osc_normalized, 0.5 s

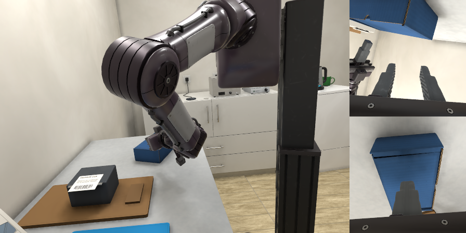R 451 -99 938, 0 37 -93, -100 -1 0, 0. L 381 112 951, 75 -61 -26, 59 79 -17, 37. Base. Camera -4 777 1227, 39 -89 -26, -92 -37 -10

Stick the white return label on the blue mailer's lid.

[0.000, 0.000, 0.000, 0.000, 0.000, 0.000, 0.99, -0.021, 0.331, 0.020, -0.480, 0.021, 0.346, 0.32, 0.000, 0.000, 0.000]
